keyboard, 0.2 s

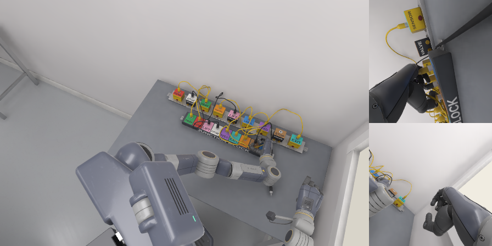R 439 993 261, 42 74 52, 22 -64 73, 11, tips 18 28 107, 17 65 108, 6 44 74, -10 40 66, -22 39 60. L 319 1182 551, -56 41 72, -78 4 -63, 13, tips 17 -27 106, 17 -66 108, 6 -43 75, -10 -40 65, -21 -39 59. Base. Camera 1236, -3 87 49, 100 3 0

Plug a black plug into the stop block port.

L> d6 r14 s8 x1 thumb 0 -2 0
